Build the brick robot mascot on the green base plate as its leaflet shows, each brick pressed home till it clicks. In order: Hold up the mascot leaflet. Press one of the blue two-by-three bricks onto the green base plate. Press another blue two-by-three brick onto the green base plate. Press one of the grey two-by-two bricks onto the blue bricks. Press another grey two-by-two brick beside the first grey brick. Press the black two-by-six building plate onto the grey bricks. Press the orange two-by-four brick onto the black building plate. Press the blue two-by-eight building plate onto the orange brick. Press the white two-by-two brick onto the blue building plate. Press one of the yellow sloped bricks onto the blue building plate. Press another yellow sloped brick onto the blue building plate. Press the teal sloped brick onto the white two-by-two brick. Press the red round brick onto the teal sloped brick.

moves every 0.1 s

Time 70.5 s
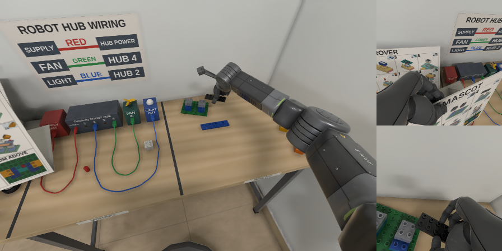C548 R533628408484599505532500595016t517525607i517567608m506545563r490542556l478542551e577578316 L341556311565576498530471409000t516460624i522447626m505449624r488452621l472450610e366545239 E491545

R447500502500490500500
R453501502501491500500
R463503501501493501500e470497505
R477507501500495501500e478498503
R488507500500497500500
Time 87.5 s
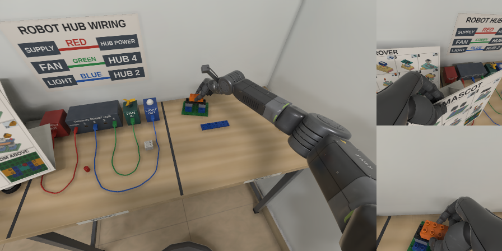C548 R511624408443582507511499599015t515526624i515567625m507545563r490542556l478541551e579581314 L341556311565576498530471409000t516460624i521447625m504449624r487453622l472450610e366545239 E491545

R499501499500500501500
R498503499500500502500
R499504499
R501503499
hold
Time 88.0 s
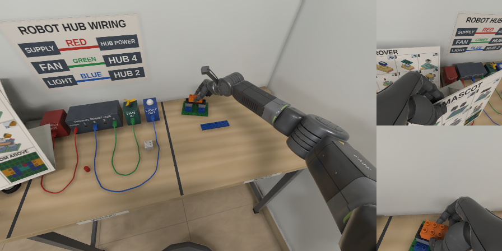C548 R511625408442581507511499599015t515527624i515567625m507545563r490542556l478541551e579582314 L341556311565576498530471409000t516460624i521447625m504449624r487453622l472450610e366545239 E491545

hold
hold
R502501499
R502501498
hold
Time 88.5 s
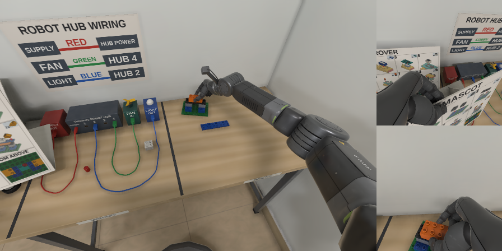C548 R511625408442581507511500599015t515526624i515567625m507545563r490542556l478541551e579582314 L341556311565576498530471409000t516460624i521447625m504449624r487453622l472450610e366545239 E491545

hold
R502501499
hold
hold
R502502499t502529490i504472489m500500501r500501500
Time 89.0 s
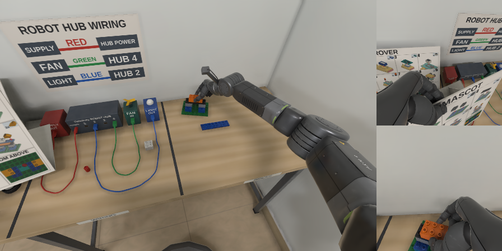C548 R511625408442581507511499599015t515526624i515567625m507545563r490542556l478541551e579583314 L341556311565576498530471409000t516460624i521447625m504449624r487453622l472450610e366545239 E491545

R502503499t505542480i508460479
R503506498t505544479i509458478l500501500
R503508498
R503510498m500500499
R503512498i508458477
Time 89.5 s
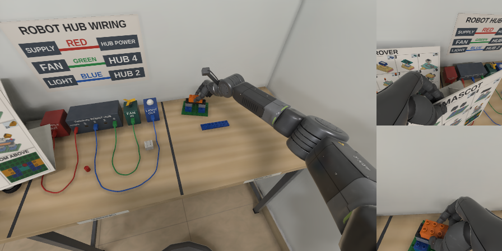C548 R511626408441580507510499599013t516528624i515567625m507545564r490543557l478542551e579583314 L341556311565576498530471409000t516460624i521447625m504449624r487453622l472450610e366545240 E491545

R503515498e500502499
R504517498
R504519497
R503520497
R503520498 Lt501463478r502507496
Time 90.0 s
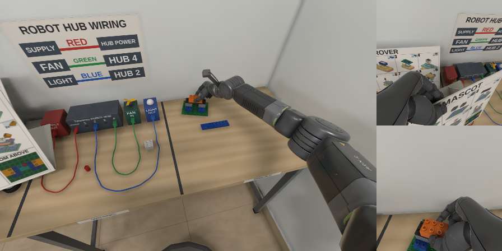C548 R511627408440580508510498599012t518530624i517569625m507545563r490543557l478542551e580583314 L341556311565576498530471409000t516460624i521447625m504449624r487453622l472450610e366545240 E491545

hold
R503517498498500498500
hold
hold
R502511499
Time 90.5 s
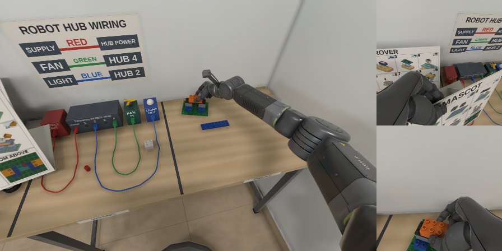C548 R511627408440580508510498599012t518530623i517569625m507545563r490543557l478542551e580583314 L341556311565576498530471409000t516460624i521447625m504450624r487453621l472450610e366545240 E491545

R501505499t502532486i504465486r500500499
R501502500t500511497i501487497r500500499
R501500499t500499500i500501500r500500501
R501500499t500499500r500500501
Rt500499500i500502500
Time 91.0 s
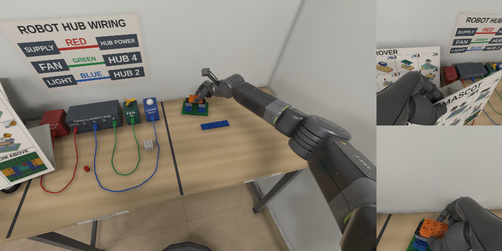C548 R511627407442581507510499599016t518527624i517571625m507545563r490543557l478542551e580583313 L341556311565576498530471409000t516460624i521447625m504450624r487453621l472450610e366545239 E491545

Rt500499500i500502500
R501497499t500494500i500506500m500500502r500499501l500499501
R501492499t498489500i499507500m500499506r500500503
R501485499t498491500i499505500r500500504l500499503
R501481499t498495500i499501500m500500506r500499504l501498506
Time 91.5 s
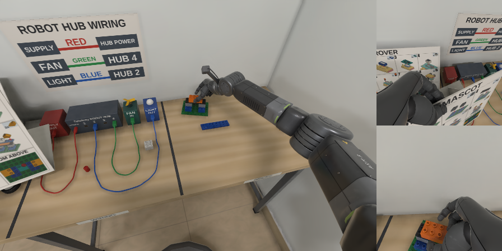C548 R511623407442581507510499599029t516518624i516578625m507544568r490542560l478541553e580582313 L341556311565576498530471409000t516460624i521447625m504450624r487453621l472450610e366545239 E491545

R501481499i499498500m500500506r500499503
R501486499l500500503
Rr500500502l500500502
Rm500500502r500500502
Rr500500502
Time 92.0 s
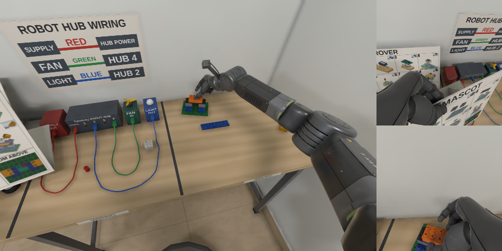C548 R511619407442581507510499599028t516517624i515576625m507543574r490541564l478539559e581580314 L341556311565576498530471409000t516460624i521447625m504450624r487453621l472450610e366545239 E491545

Rr500500502l501500501
Rt499500501i500501501
Rt499493502i499509502
Rt500483501i500519501
Rt500475499i500525498r500499501
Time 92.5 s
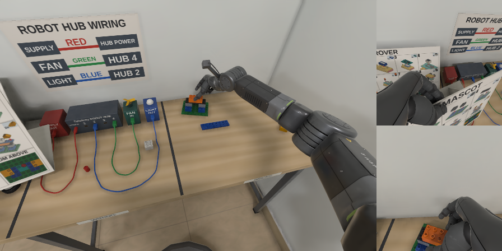C548 R511619407442581507510499599045t515507626i514590627m507544574r490541565l479539559e581580314 L341556311565576498530471409000t516460624i521447625m504450624r487453621l472450610e366545239 E491545

Rt500477498i501520497
hold
hold
Lm500507496r503508496
hold
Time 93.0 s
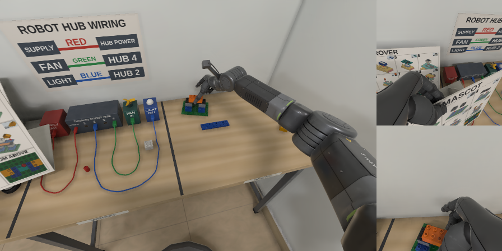C548 R511619407442581507510499599072t515488623i515605624m507544574r490540566l479539559e581580314 L341556311565576498530471409000t516460624i521447625m504450624r487453621l472450610e366545239 E491545

R504496496500499500500t500510501i500495501
R510491490500497500500t500515501i500489501 Lm501506497r501507496
R520488480500494500500t500515499i500489501
R530491469500492501500t500512494i500488496e541496482
R537496462500490501500t501512487i500487488
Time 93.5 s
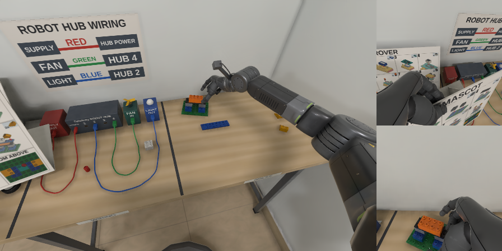C548 R520616398442581502502499600045t515507621i515589623m507544574r490540566l479539559e592579310 L341556311565576497530471409000t516460624i521447625m504449624r488453621l472450610e366545239 E491545

R539503458499489501500t501511485i501486483
R535515461499488500500t500504491i501490486
R529528468499488500500t500504493i500497493
R521536477499489501500t498502497i500499498
R513537487500491501500t500503498
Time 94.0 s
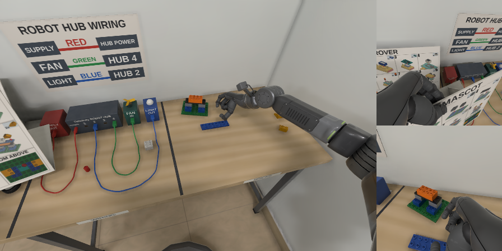C548 R533626383442581491485500599030t516516607i516578607m507544574r490540566l479539559e607582298 L341556311565576498530471409000t516460624i521447625m504449624r488453621l472450610e366545240 E491545

R506531494500494501500
R502523497500495500500
R502513499
R502505499
hold
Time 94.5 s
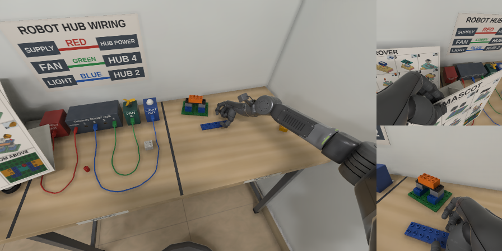C548 R534636381443581487478500598028t516517607i516577607m507544574r490540566l479539559e606587296 L341556311565576497530471409000t516460624i521447625m504449624r488453621l472450610e366545239 E491545

hold
hold
R498506499501500493500
R495512498503500487500
R492513498504500483500e494491510
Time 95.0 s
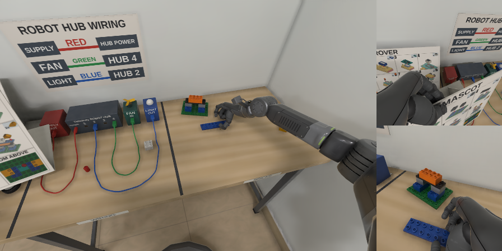C548 R533639381450586488478500598028t516517607i516577607m507544574r490540566l479539559e605586298 L341556311565576498530471409000t516460624i521447625m504449624r488453621l472450610e365545239 E491545

R494512497504500482500e493491511
R495510498504500482500
R495509498504500483500t501503499i500497500
R496506499504501485500t502509499i501492500
R498504499503501488500t502512500i502488501
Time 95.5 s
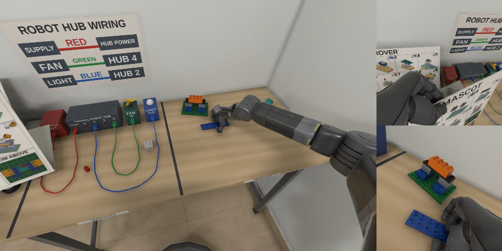C548 R531645381479598495479500598021t517522606i517572607m507544574r490540566l479539559e601584302 L341556311565576498530471409000t516460624i521447625m504449624r488453621l472450610e366545239 E491545

R499502499502500493500t501510500i501488500
Ri501488500
Rt499496499i500498498m500500499
Rt499501498i501494496m500500497r500500497l500500498
Rt500508496i502491494
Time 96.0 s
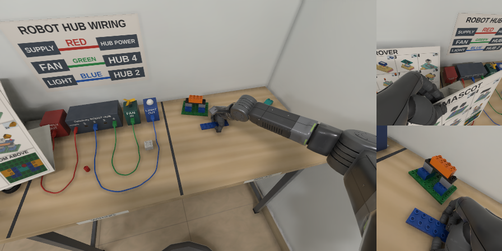C548 R531645381483598496478500598017t517523606i517566607m507544573r490540565l479539559e599584303 L341556311565576497530471409000t516460624i521447625m504449624r488453621l472450610e366545239 E491545

R501494498500501500500m500500497r500500497l501500497
R501483498500502500500t501512496i502487495m500500497r500500497
R499468502500504501500t501512495m500500497r500500497l501501498
R496455507500507501500m500500497r500500497l500500498
R489452516500510500500m500500497r500500497l500500498
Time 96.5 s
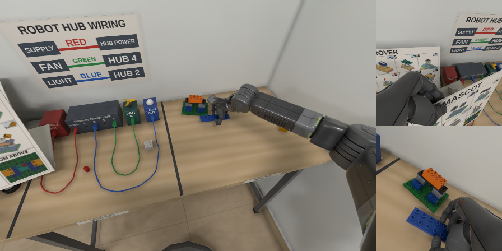C548 R530632383482598498486500599016t518525607i517567608m507544568r490540561l479540555e600580304 L341556311565576498530471409000t516460624i521447625m504449624r488453621l472450610e366545239 E491545

R480457526500511500500e471483524
R473471536500511500500m500500497r500501497l500501498e458486528
R468484542500511500500
R468495541500510500500m500500497l500501498
R471499538501509500500
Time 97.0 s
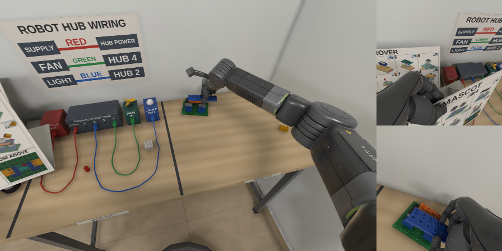C548 R516622401482598500504501600016t518525607i517567608m507544564r490541558l479541552e579575316 L341556311565576497530471409000t516460624i521447625m504449624r488453621l472450610e366545239 E491545

R479503529501507500500m500501498r499501499l500501498
R487508518501505500500
R494508509501503500500
R498505504r500501499
hold
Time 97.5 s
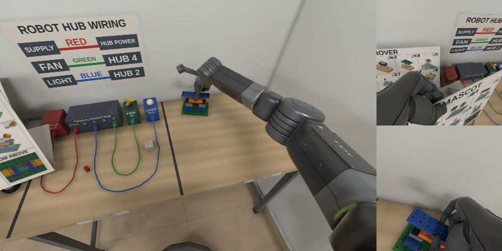C548 R510625409482598502510500599016t518525607i517567608m507545563r490542556l478542551e564574319 L341556311565576498530471409000t516460624i521447625m504449624r488453621l472450610e366545239 E491545

hold
hold
R503501498500498501500
R504503497500497503500
R504504497
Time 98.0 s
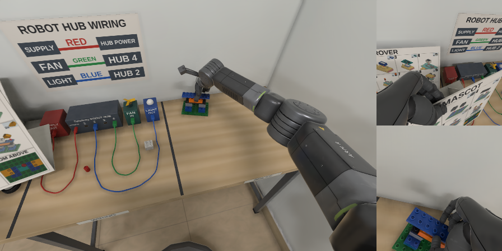C548 R511626408481598501508500600016t518525607i517567608m507545563r490542556l478542551e565575319 L341556311565576498530471409000t516460624i521447625m504449624r488453621l472450610e366545239 E491545

R502503498500499502500
hold
hold
R501501499t500515494i503484493
R501503499t501522489i505477487l500500501
R501505498t501524488i505476486
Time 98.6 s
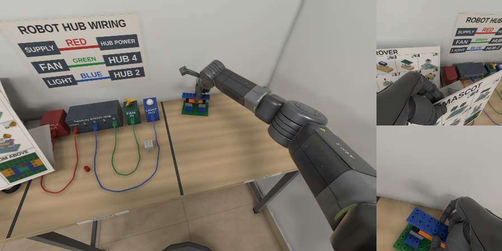C548 R511626409479598501507500600016t518525607i517567608m507545563r490542556l478542551e566576319 L341556311565576498530471409000t516460624i521447625m504449624r488453621l472450610e366545239 E491545

R501507498t501525487i505475485r500501500
R501510497
R501512497t501525487i505474485l500500499
R501514497
R501516496
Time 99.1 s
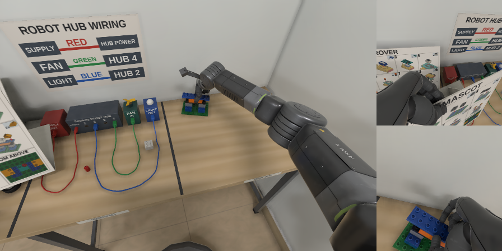C548 R511627409479598502507499600016t518526606i518567608m507545563r490543556l478542551e566577319 L341556311565576498530471409000t516460624i521447625m504449624r488453621l472450610e366545240 E491545

R502518496
R502519496
Rt501524489
hold
hold
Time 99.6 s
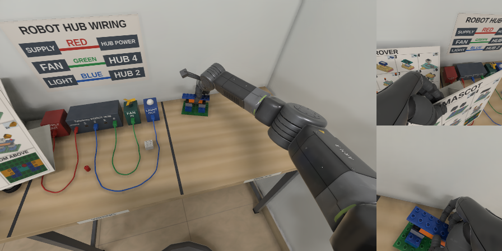C548 R511628409479598503507499600016t519526606i518568608m507545563r490543556l478542550e566577319 L341556311565576498530471409000t516460624i521447625m504449624r488453621l472450610e366545240 E491545

R501510497
R501505498t501518493i504478490
R501502499t500506498i501492497
R501500499t501500500i501500500
R501499499t501499499i501502500
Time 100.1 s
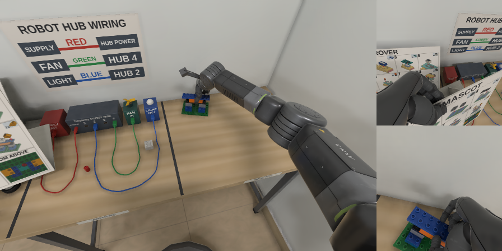C548 R511628408480598501507500600016t519525606i517568608m507545563r490543556l478542550e566577319 L341556311565576498530471409000t516460624i521447625m504449624r488453621l472450610e366545239 E491545

Rt500498499i500503500
Rt500497500i500503500
R501498499t499494501i499506500m500500502r500499501l500499501
R501489499t498493501i499506500m500499506r500500503l501497503
R502479499t498495500r500499504l501499504e503488503
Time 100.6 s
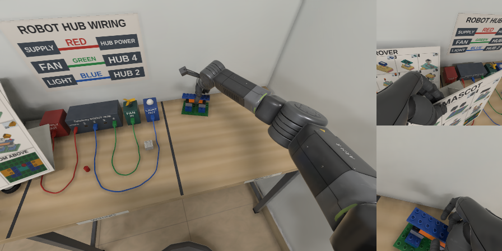C548 R511627408480598501507500600025t518519606i517574608m507544565r490543557l478540552e566576318 L341556311565576498530471409000t516460624i521447625m504449624r488453621l472450610e366545239 E491545

R501471499m500500506r500497505l501498504
R501470499t499500500m500500506r500498506l501500505
R501480499r500500504
R502491499i500500499r500501503l500500503
Rr500500502l500500502
Rm500500501
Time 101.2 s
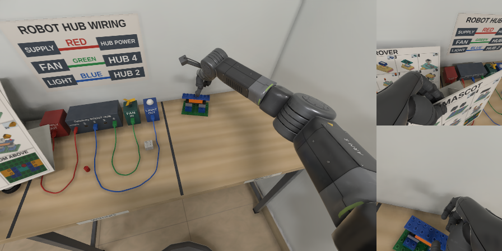C548 R511616408480598501507500600028t516518606i517576607m507544573r490541565l478539558e568571320 L341556311565576498530471409000t516460624i521447625m504449624r488453621l472450610e366545239 E491545

hold
Rt500500501i499501502
Rt501495508i498507510
Rt502486516i498518517
Rt498476515i499523514
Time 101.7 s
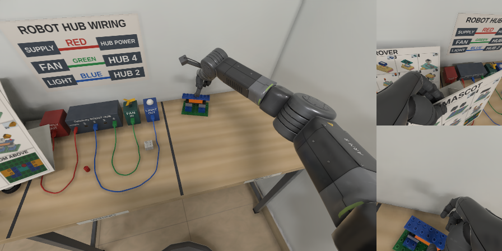C548 R511616408480598501507500600037t517513615i514585618m507544574r490541566l478539559e568571320 L341556311565576498530471409000t516460624i521447625m504449624r488453621l472450610e366545239 E491545

Rt499476509i501518507
Ri501510501
Rt500494500i501505499
Rt499497499 Lt502462478m500507496
hold
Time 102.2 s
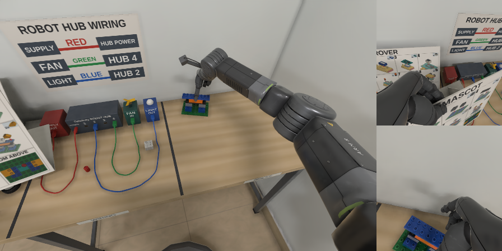C548 R511616408480598501507500600070t515489623i515604624m507544574r490541566l478539559e568571320 L341556311565576498530471409000t516460624i521447625m504450624r488453621l472450610e366545239 E491545

hold
Lm501505497
hold
hold
hold
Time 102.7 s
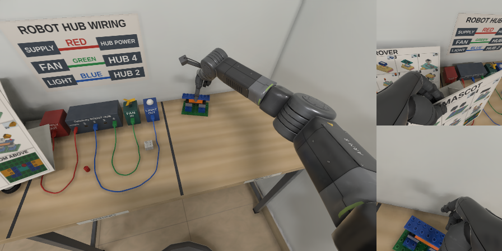C548 R511616408480598501507500600072t515487623i515604624m507544574r490541566l478539559e568571320 L341556311565576498530471409000t516460624i521447625m503449624r488453621l472450610e366545239 E491545

hold
hold
hold
hold
hold
R494499489500498502500t500505501i500499500
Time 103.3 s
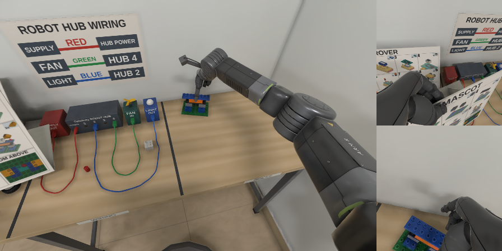C548 R511616408480598501507500600072t515487623i515604624m507544574r490541566l478539559e568571320 L341556311565576498530471409000t516460624i521447625m503449624r488453621l472450610e366545239 E491545

R485499478501496505500t500512502i499493501
R477499466501494508500t500517502i500488501
R471500459500493511500t500514501i500491500
R467500454499493512500t500511500e517514492
R466500452499492512500t500510500i500494499e514513492
